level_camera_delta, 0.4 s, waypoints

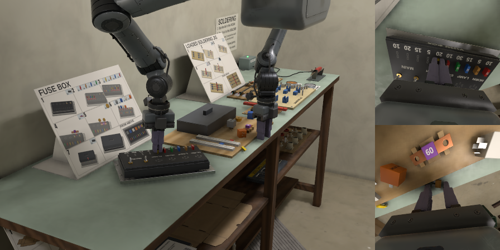R 293 637 1737, 0 100 -1, 69 0 73, 30. L -92 586 1472, -4 100 -1, 96 4 27, 5. Base. Camera 649, 0 33 95, 100 -1 0

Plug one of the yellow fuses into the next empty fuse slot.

R500500500500500500478 L500499500500500500515 B500500500
